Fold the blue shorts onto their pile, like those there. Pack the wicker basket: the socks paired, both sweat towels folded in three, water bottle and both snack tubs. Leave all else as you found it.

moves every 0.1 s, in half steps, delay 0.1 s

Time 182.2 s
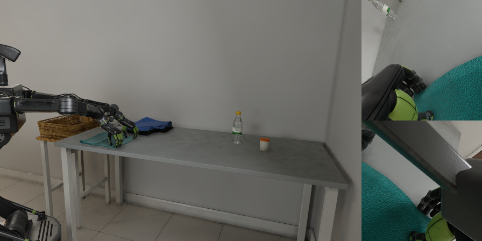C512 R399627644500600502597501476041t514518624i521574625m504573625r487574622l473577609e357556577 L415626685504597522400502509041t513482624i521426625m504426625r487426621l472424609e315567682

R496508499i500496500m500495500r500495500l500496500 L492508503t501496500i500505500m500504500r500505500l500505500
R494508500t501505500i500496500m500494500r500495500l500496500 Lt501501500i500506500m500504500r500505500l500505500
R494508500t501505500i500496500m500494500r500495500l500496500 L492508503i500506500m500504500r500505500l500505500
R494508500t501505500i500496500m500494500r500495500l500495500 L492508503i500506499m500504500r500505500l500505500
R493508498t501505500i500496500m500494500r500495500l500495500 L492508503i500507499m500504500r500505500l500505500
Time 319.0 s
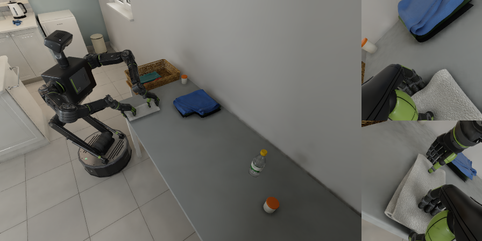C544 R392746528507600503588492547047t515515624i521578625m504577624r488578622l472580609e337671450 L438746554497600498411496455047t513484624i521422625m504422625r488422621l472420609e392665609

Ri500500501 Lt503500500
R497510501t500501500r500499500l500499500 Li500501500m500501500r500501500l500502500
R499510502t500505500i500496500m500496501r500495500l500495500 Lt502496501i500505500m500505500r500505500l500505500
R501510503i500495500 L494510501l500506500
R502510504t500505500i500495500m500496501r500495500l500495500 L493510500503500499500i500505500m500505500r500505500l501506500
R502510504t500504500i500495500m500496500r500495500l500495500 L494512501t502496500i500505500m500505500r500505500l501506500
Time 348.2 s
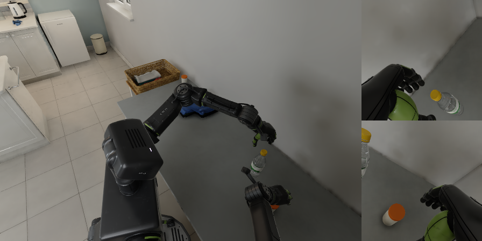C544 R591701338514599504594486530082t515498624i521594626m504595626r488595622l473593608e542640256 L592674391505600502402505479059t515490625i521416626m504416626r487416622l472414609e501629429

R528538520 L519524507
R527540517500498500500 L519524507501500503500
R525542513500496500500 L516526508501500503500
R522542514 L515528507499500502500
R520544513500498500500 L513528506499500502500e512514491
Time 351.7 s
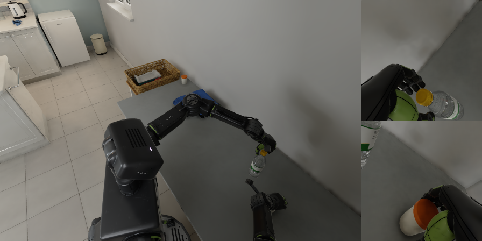C544 R603739346511599504593488535082t515498624i521594626m504595626r488595622l473593608e546663270 L601698396500600500402500478048t515485625i521421625m504422626r487421622l472419609e508641426

Lt500495500i500505500m500506500r500505500l500505500
Lt500495500i500505500m500506500r500505500l500505500
Lt500496500i500505500m500506500r500506500l500505500
Lt500495500i500505500m500506500r500506500l500505500
Lt500495500i501500500m500506500r500506500l500505500
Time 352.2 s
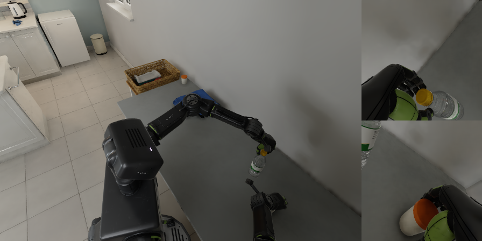C544 R603739346511599504593488535082t515498624i521594626m504595626r488595622l473593608e546663270 L601698396500600500402500478032t515477625i521429626m504432626r487430622l472428609e508641426

Lt500495500i500499500m500506500r500506500l500505500
Lt500495500i500498500m500503500r500506500l500505500
Lt500496499i500503500m500502499l500505500
Lt501490497i500507499m500504498
Lt501486495i500509498m501506497
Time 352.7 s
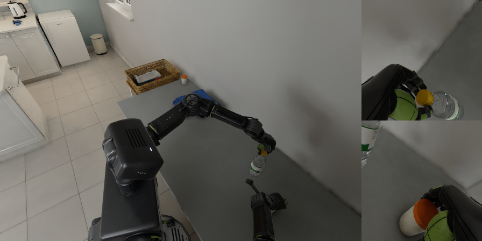C544 R603739346511599504593488535082t515498624i521594626m504595626r488595622l473593608e546663270 L601698396500600500402500478025t515473625i521430626m504435626r487439622l472436609e508641426

Lt501486496
Lt501486496i499509498m501507497r500501500l500501500
Lm500507498
Ll500501500
hold
hold
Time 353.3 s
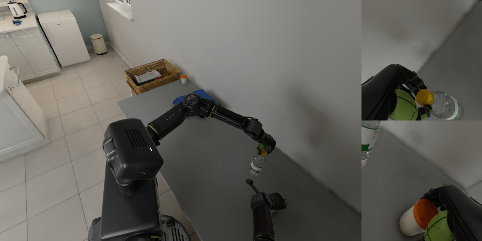C544 R603739346511599504593488535082t515498624i521594626m504595626r488595622l473593608e546663270 L601698396500600500402500478023t515472624i521431625m504436626r487440622l472438609e508641426

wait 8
Rt500506501i500496500m500496500r500496500l500494502
Rt500506501
Rt500505500m500496500r500496500l500494501
Ri500496500m500495500r500496500l499499499
Rt500502500m500495500r500496500l499501499
Rt500504500i500496500m500495500r500496500l499503498
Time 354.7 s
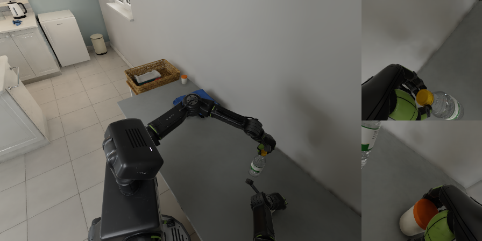C544 R603739346511599504593488535070t515504625i521589626m504589626r488590622l473583611e546663270 L601698396500600500402500478023t515472624i521431625m504436626r487440622l472438609e508641426

Ri500496500m500495500r500496500l499503498
Rt500503500i500496500m500495500r500495500l499504498
Rt500504500i500496500m500495500r500495500l499508498
Ri500496500m500495500r500495500
Rt500504500i500496500m500494500r500495500
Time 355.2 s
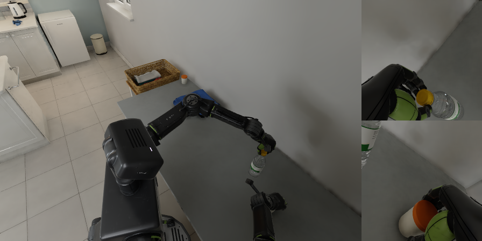C544 R603739346511599504593488535058t515510625i521583626m504582626r488583622l473586610e546663270 L601698396500600500402500478023t515472624i521431625m504436626r487440622l472438609e508641426

Rt500504500i500496500m500494500r500495500
Rt500504500i500495500m500494500r500495500
Rt500499500i500495500m500500499r500495500
Ri500498500r500495500
Rt500505499m500498499r500496500
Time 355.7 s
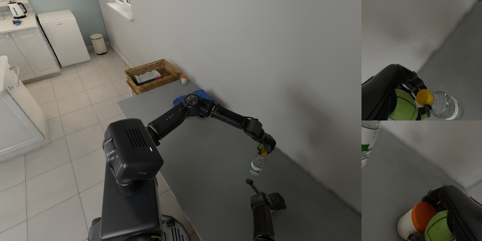C544 R603739346511599504593488535052t515510625i521577626m504577626r488575622l472590609e546663270 L601698396500600500402500478023t515472624i521431625m504436626r487440622l472438609e508641426

Rt500511499i500497499m500496499
Rt500514499i500495499m500495500
Rt500512499i500494499
Ri500493499m500494499r500499500
hold
Lt500486496
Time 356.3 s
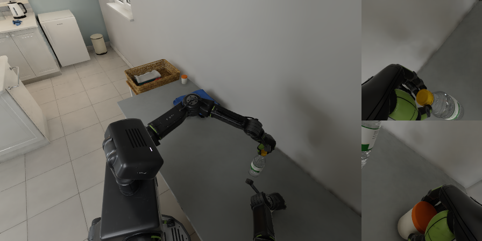C544 R603739346511599504593488535049t515513624i521578625m504577626r488571622l472590609e546663270 L601698396500600500402500478023t515472624i521431625m504436626r487440622l472438609e508641426

hold
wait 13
R499490497 L498490499
R499482497 L498482499
R498478499 L497476498
R496478500 L497474498t500484496i500510498m501508497
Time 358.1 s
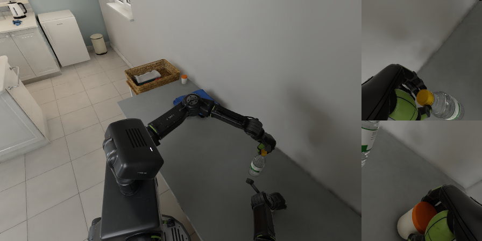C544 R604737346511599504593488535049t515513624i521577625m504576625r488571622l472590609e547661269 L601697396500600500402500478023t515472624i521431625m504436626r487440622l472438609e508640426

R497478498 L497474498t501482495i500511497m501508496
R498480496 L497472498t501480494i500512497m501509496
hold
R497494498
Li499511497
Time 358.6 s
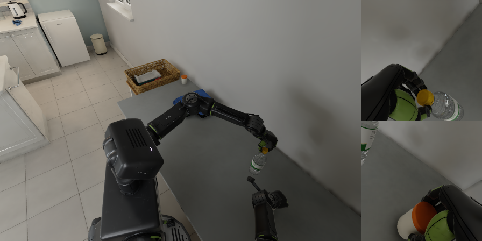C544 R604733346511599504593488535049t515513624i521577625m504576625r488571622l472590609e546659269 L601693396500600500402500478023t515472624i522432626m504436626r487440622l472438609e507639426

L498494499
hold
hold
hold
R499492494 L497488493
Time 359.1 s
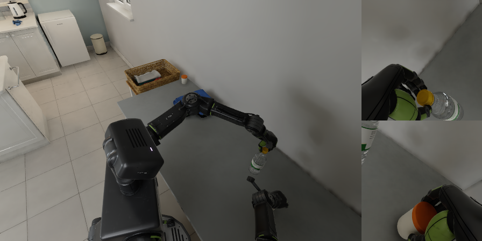C544 R604733346511599504593488535049t515513624i521577625m504576625r488571622l472590609e546659269 L601693396500600500402500478023t515472624i521432625m504436626r487440622l472438609e507639426

R499484490 L497482489e505492489
R499476483500502500500 L501474484e508490484
R499470478 L501470479500502500500e509490482
R500464474500502500500 L500464474500504500500t503480494e510488480
R500462469500504500500 L499464471e507488481
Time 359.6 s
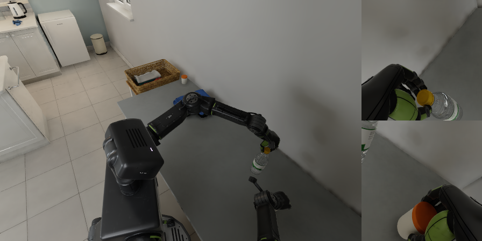C544 R604728342511599504593488534049t515512624i521577625m504576625r488571622l472590609e546656264 L601688392500600500402500480023t515472624i521432625m504436626r487440622l472438609e508636423

R501460468 L498464468500502500500e508488479
R501462468500502500500 L500462469500504500500e509488478
R500464467500502500500 L499462471e507488478
R500464467500504500500 L497466470500502500500e507490478
R500464467 L498468468500504500500e507492478
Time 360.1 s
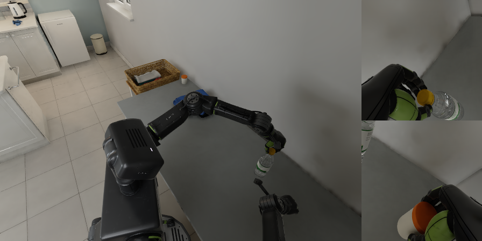C544 R605718333511599504594488531049t515512624i521577625m504576625r488571622l472590609e544650256 L602680384499600500402499482023t516472624i521432625m504437626r487440622l472438609e510632418

R500464467500504500500 L498466468e509490475
R501466465 L498466468501502498500e508490476
R501466465500504500500 L497468467498504499500e508490476
R501468465e489480476 L496470469
R499470464500504500500 L494472468500504500500
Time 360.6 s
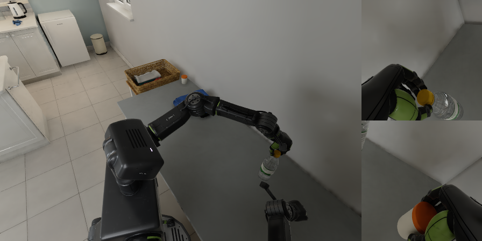C544 R606710324511599503595488528049t515512624i521577625m504576625r488571622l472590609e541645249 L602673376500600500401500485023t516472624i521432626m504437626r487440622l472438609e511629413

R500468462 L493470465
R497470463500504500500 L495472466501504498500
R501472465 L496476469
R498478468 L495480474500502500500
R498482477500502500500 L494482480
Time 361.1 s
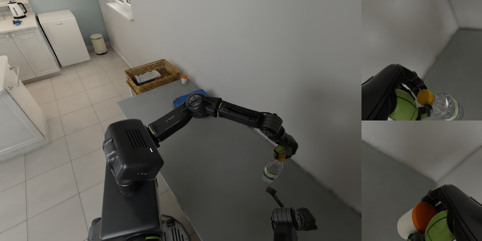C544 R607703315512599503596488525049t515512624i521577625m504576625r488571622l472590609e538642241 L602667367500600500401500488023t516472624i521432625m504437626r487440622l472438609e513627407

R498486485 L494484487500502500500
R497492493
hold
Lt500480494m500508497
hold
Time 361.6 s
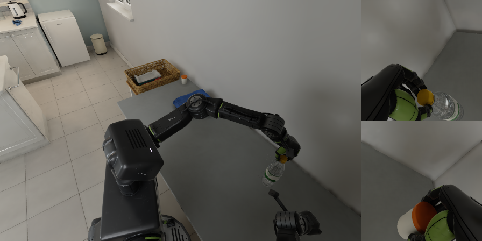C544 R607702312512599503596488525049t515512624i521577625m504576625r488571622l472590609e537641240 L601666365500600500401500489023t516472624i521432626m504437626r487440622l472438609e513626406

Rt501512499m500493498
hold
R496498502 L494494501
L493494503
R496496502
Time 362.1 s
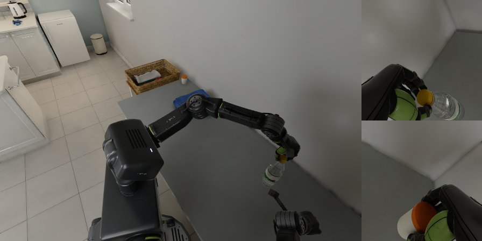C544 R607702312512599503596488525049t516512625i521577625m504576625r488571622l472590609e537641240 L601666365500600500401500489023t515472624i521432625m504436626r487440622l472438609e513626406

hold
hold
hold
hold
B499503500
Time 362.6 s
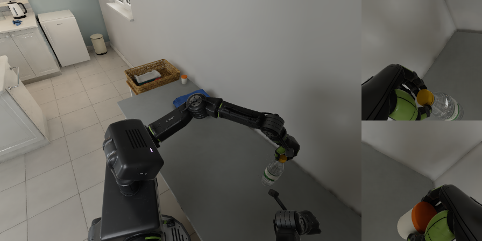C544 R607702312512599503596488525049t516512625i521577625m504576625r488571622l472590609e537641240 L601666365500600500401500489023t515472624i521432626m504436626r487440622l472438609e513626407

B495513502
L495494504 B490528505
B487539507
Lt502480494 B487540507
R494494510 B490530505
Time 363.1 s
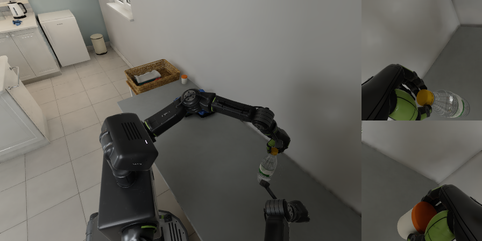C544 R599702329512599503596488526049t516512625i521577625m504576625r488571622l472590609e531641255 L592666382500600500401500487022t515472624i521432626m504436626r487440622l472438609e503626422

Rt499512499i500494500m501494499 L501496491500500500500 B495513502
hold
B501498499
B500500499
hold
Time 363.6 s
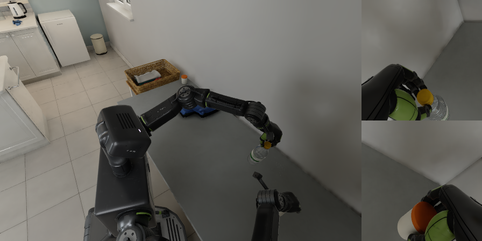C544 R598703330511599504596488526049t515512625i521577626m505576625r488571622l472590609e529642258 L592666382499600501401499487022t515471624i521431626m504437626r487440622l472438609e502626423

L486490522 B499503502
B499505502
B498505501
Lt502482494i499513496 B498505500
B498505500
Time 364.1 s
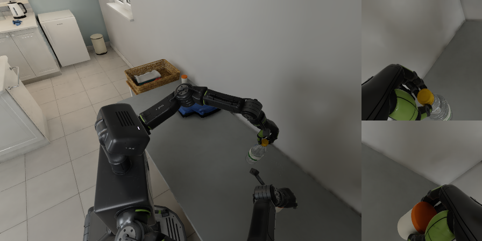C544 R596702335512599503596488527049t515512625i521577626m505576625r488571622l472590609e528641260 L589666388500600500401500486022t516471624i522431626m504438625r487440622l472438609e500626426

B498505501
B498506501
B498507501
B498507501
B498507502
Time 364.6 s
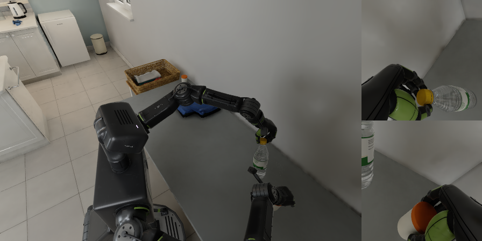C544 R595702337512599504596488527049t515512625i521577626m505576625r488571622l472590609e527641263 L588666390500600500401500487021t516471624i522432625m504437626r487440622l472438609e499626429

B497508502
B497508501
B497509501
Lt500481494m500505497 B497509501
B497509502
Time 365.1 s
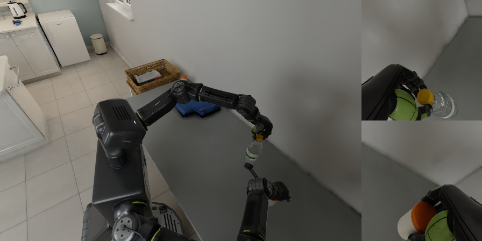C544 R592702343512599504595488528049t515512625i521577626m505576625r488571622l472590609e525641268 L585666395500600500401500486021t516471624i522432625m504438625r487440622l472438609e495626434

B497509502
Rt501512499i499495499 B496510502
B496510501
B496511501
B497511502
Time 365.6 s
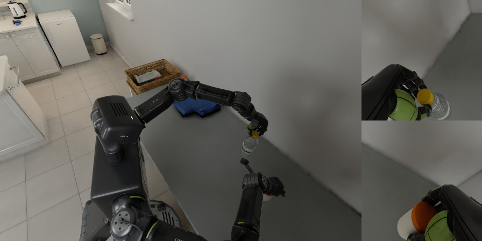C544 R589702348512599504595488528049t516512625i520577625m505576625r488571622l472590609e522641273 L581666401500600500401500485021t515471624i522431625m503438624r487440622l472438609e492626439

B497510502
B497510502
B496510502
B496511502
B496511502
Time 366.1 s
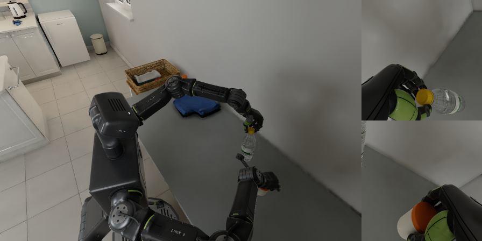C544 R586702354511599504595488529049t516512625i520577625m505576625r488571622l472590609e520641279 L578666407500600500401500485021t515471624i522432625m503437625r487440622l472438609e488626444

B496511501
B496510501
B497510501
B497510502
B497510502
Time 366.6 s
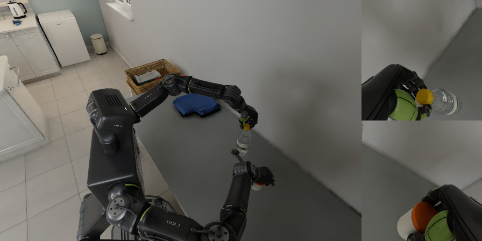C544 R583702360512599504595488529049t516512625i520577625m505576625r488571622l472590609e517641285 L575666413500600500401500484021t515471624i522432625m503437625r487440622l472438609e484626450

B497509502
B497509502
B497509501
B497509501
B497508501
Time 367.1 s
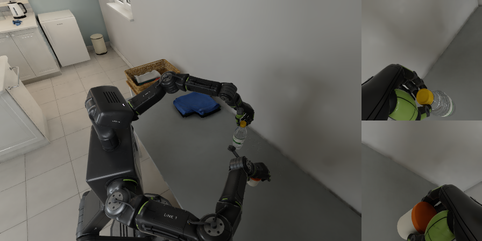C544 R580702365511599504595488530049t516512625i520577625m505576625r488571622l472590609e515641289 L572666418500600500401500483021t515471624i521432625m503438624r487440622l472438609e482626454

B497508502
B497508501
B498507501
B498506501
B498506501
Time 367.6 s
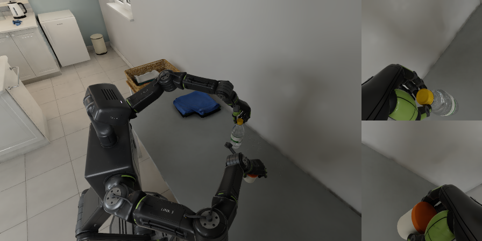C544 R578702370512599504595488530049t516512625i520577625m505576625r488571622l472590609e513641293 L569666422500600500401500483021t515471624i522432625m503438624r487440622l472438609e478626458

B498506501
Rt499512498m500494498 B498505501
B498504501
B499504501
B499504500
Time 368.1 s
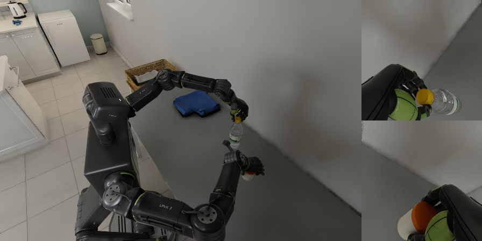C544 R576702373511599504594488531049t515512624i520577625m504576625r488571622l472590609e511641295 L567666425500600500402500483021t515471624i522432625m503437625r487440622l472438609e477626460

hold
Lm501506498 B499502500
hold
hold
B500501501
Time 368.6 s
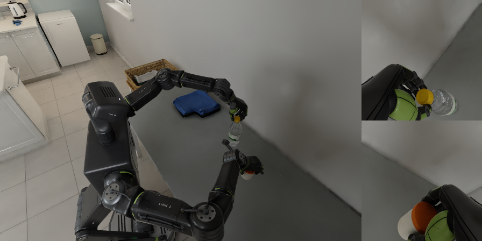C544 R575702374511599504594488531049t515512624i520577625m504576625r488571622l472590609e511641297 L567666426500600500402500483021t515471624i522432625m504437625r487440622l472438609e476626462

B499504501
B497508501
B495513502
B493519503
B492525504
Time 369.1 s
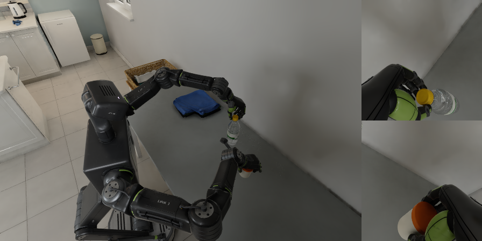C544 R573702379511599504594488531049t515512624i520577625m504576625r488571622l472590609e508641302 L563666431499600500402500482021t515471624i522432625m504437625r487440622l472438609e472626467

B490529505
B488534506
B487538506
B485543507
B484547508
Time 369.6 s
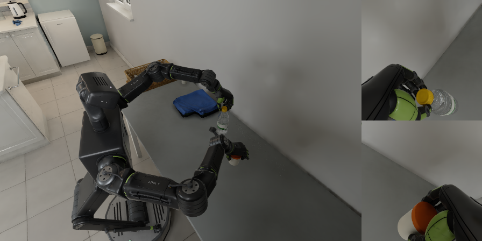C544 R563702397511599504594488533049t515512624i520577625m504576625r488571622l472590609e501641316 L552666449500600500402500480021t515471624i522432625m504438625r487440622l472438609e462626480

B482551509
B481555509
B480558509
B479561510
B478563511
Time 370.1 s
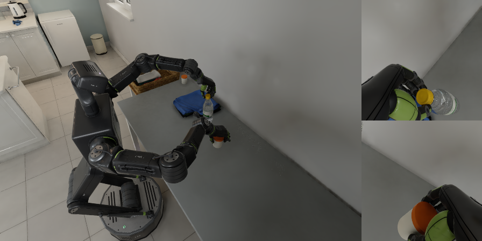C544 R542702430511599505592488537049t515512624i520577625m504576625r488571622l472590609e482641350 L530666482500600500403500476020t515470624i522432625m504438625r487440622l472438609e437626512

Lt503482494i499513496m501505498 B477565511
B476567511
B475569511
B475570512
B475571512
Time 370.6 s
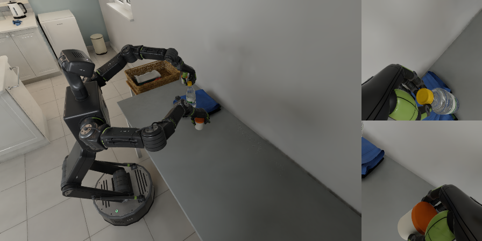C544 R518702467511599505591488540049t515512624i520577625m504576625r488571622l472590609e461641384 L503666518500600500404500472020t516470624i521432625m504438625r487440622l472438609e409626544

B475571512
B475571511
B475571512
B475570512
B476569511
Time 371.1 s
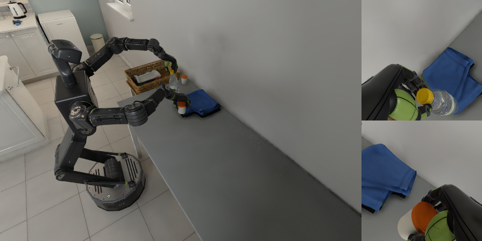C544 R493702501511599506589488544049t515512624i520577625m504576625r488571622l472590609e443641412 L477666551500600500405500469020t516470624i521432625m504438625r487440622l472438609e385626570

B477568511
B477565511
B478563511
B479560510
B480557509
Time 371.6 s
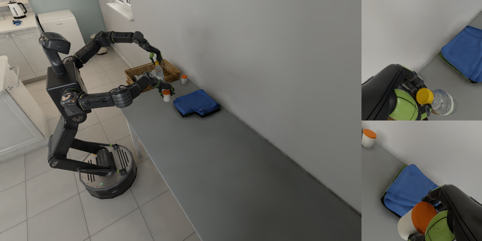C544 R464702538511599506587488548049t515512624i520577625m504576625r488571622l472590609e415641450 L446666588500600500407500464020t516470624i521432625m504438625r487440622l472438609e350626605

Lt501483495i499514496 B481554509
B482550508
B484546507
B486542507
B487538506
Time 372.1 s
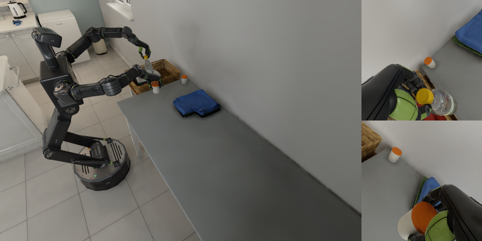C544 R443702562510599506586488550049t515512624i520577625m504576625r488571622l472590609e397641473 L423666611500600500408500462020t516470624i521432625m504438625r487440622l472438609e327626626

B488532505
B490528505
B492523504
B494518503
B496513502
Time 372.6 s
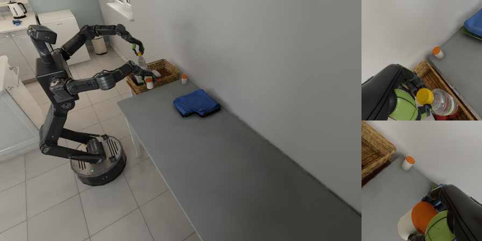C544 R432702575510599506585488552049t515512624i520577625m504576625r488571622l472590609e387641485 L411666624500600500408500460020t516470624i521432625m504438625r487440622l472438609e315626637

Rt501512500i501495500 B498508501
B500505501
B505510502
B512520505
B515526506
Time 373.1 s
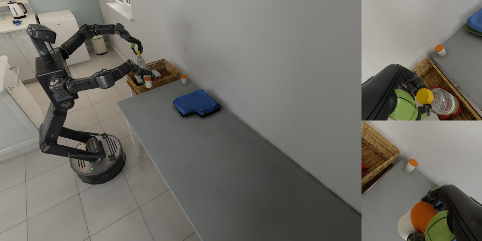C544 R431702579510599507584488552049t516512625i521577626m504576625r488571622l472590609e386641489 L409666627500600501408500460020t516470624i521432625m504438625r487440622l472438609e313626640

B512521505
hold
hold
B499499500
B500500500
